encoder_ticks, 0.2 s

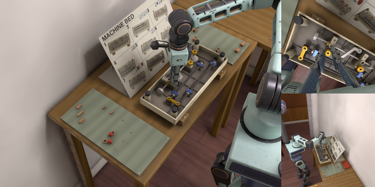R joints 86 75 87 127 -80 79 -169, 377 -149 105, 0 0 -100, 49 -87 0, 20. Torso joints 441. Base. Camera 160 663 1093, 25 -56 -79, -92 -40 -1
3021,2905,3035,3491,1138,2942,121,20,441,0,0,2048

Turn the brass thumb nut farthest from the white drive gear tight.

3021,2904,3035,3491,1138,2942,156,0,441,0,0,2048
